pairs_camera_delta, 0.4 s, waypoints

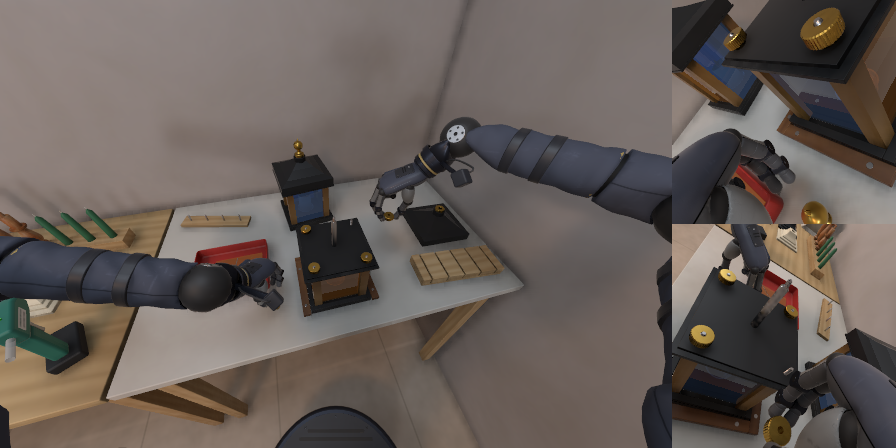R 132 -23 569, -1 71 71, -100 -5 4, 19, tips 15 29 124, 24 63 125, 6 63 125, -10 42 59, -22 41 54. L -161 167 560, 0 71 71, -26 68 -68, 40, tips 15 -19 124, 24 -74 125, 6 -74 125, -10 -40 66, -21 -39 60. Base. Head 0 45. Camera 590, 0 -71 -70

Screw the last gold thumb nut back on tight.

R: position x=-30 y=-11 z=-3 rotation rx=+0.0 ry=-23.3 rz=-23.4 grip=-15 thumb thumb_x=+0 thumb_y=+5 thumb_z=-1 index index_x=-1 index_y=-3 index_z=-1 middle middle_x=+0 middle_y=-3 middle_z=-1 ring ring_x=+0 ring_y=+1 ring_z=-2 little little_x=+1 little_y=+1 little_z=-2 | L: position x=-1 y=-1 z=+1 rotation rx=+0.1 ry=+0.0 rz=+0.1 grip=-1 thumb thumb_x=+0 thumb_y=+0 thumb_z=+0 ring ring_x=+0 ring_y=+1 ring_z=+0 little little_x=+0 little_y=+0 little_z=+0 | base forward=+0 left=+0 turn_left=+0.0 | head pan=+0.4 tilt=+0.6
